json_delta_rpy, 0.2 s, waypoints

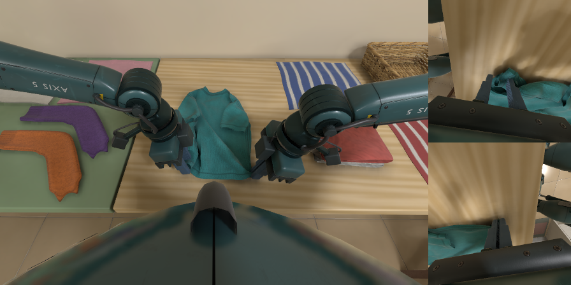R 333 -98 25, 5 31 -95, -100 0 -5, 3. L 360 68 24, 1 -22 -97, 100 1 1, 29. Base. Head 0 52. Camera 104 0 428, 62 0 -79, 0 -100 0

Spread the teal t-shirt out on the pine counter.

{"right": {"position": {"x": -5.5, "y": -10.0, "z": -0.1}, "rotation": {"roll": 0.1, "pitch": -0.2, "yaw": -0.1}, "grip": 0.04}, "left": {"position": {"x": -4.1, "y": -1.5, "z": -1.8}, "rotation": {"roll": 1.6, "pitch": -0.1, "yaw": 0.0}, "grip": 0.28}, "base": {"forward": 0.0, "left": 0.3, "turn_left": 0.0}, "head": {"pan": 0.1, "tilt": 0.0}}
